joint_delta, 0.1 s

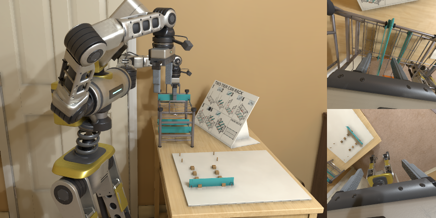R joints 147 30 -105 99 -40 98 -114, 326 -102 476, 0 0 -100, 0 -100 0, 110. L joints 85 118 -87 79 -87 89 -19, 140 692 206, 0 0 -100, 34 -94 0, 55. Torso joints 454. Base. Camera 656 -1127 742, -29 91 -31, 95 31 1

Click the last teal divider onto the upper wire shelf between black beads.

R500501500501500500500500 L488501542509499531510500 B500500500
